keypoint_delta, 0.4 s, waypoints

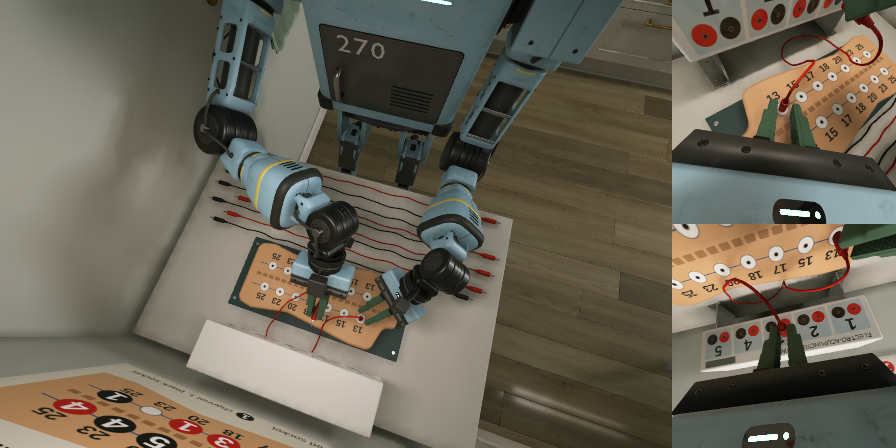R -73 682 50, -21 74 -64, 95 -1 -31, 11. L 36 762 47, -70 63 -35, -45 0 89, 19. Base. Camera 836, -4 94 33, 100 5 0

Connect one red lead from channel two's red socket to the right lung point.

R548506478511501496491501503 L520457512503502494503499494
